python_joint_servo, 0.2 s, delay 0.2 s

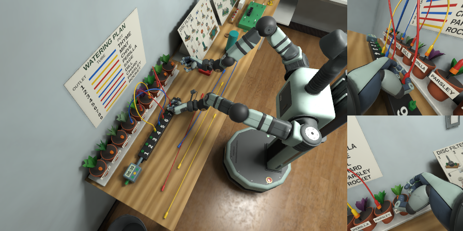R joints 136 6 22 104 29 47 77, 669 -140 206, 79 51 -33, 57 -81 13, 11, tips 15 23 90, 14 56 92, 6 36 62, -9 34 55. L joints 98 -9 41 63 46 50 80, 718 23 62, 85 -44 -28, -47 -88 -1, 2, tips 15 -28 90, 15 -47 91, 5 -38 53, -8 -36 47. Torso joints 636. Base. Camera 556 682 1151, 10 -47 -88, -98 -19 -1
right.servo_j([2.369, 0.096, 0.382, 1.821, 0.510, 0.815, 1.353])
right.gripper.move(0.011)
right.move_thumb(0.015, 0.023, 0.090)
right.move_index(0.014, 0.056, 0.092)
right.move_middle(0.006, 0.036, 0.062)
right.move_ring(-0.009, 0.034, 0.055)
left.servo_j([1.715, -0.152, 0.710, 1.105, 0.803, 0.868, 1.395])
left.gripper.move(0.002)
left.move_thumb(0.015, -0.028, 0.090)
left.move_index(0.015, -0.047, 0.091)
left.move_middle(0.005, -0.038, 0.053)
left.move_ring(-0.008, -0.036, 0.047)
torso.move(0.636)
base.move(0.000, 0.000, 0.000)

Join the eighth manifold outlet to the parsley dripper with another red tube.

right.servo_j([2.367, 0.096, 0.381, 1.819, 0.508, 0.814, 1.352])
right.move_thumb(0.014, 0.023, 0.090)
right.move_index(0.014, 0.056, 0.091)
left.servo_j([1.684, -0.166, 0.692, 1.080, 0.793, 0.896, 1.393])
left.gripper.move(0.000)
left.move_thumb(0.015, -0.035, 0.088)
left.move_index(0.017, -0.040, 0.087)
left.move_middle(0.005, -0.037, 0.053)
left.move_ring(-0.008, -0.035, 0.048)
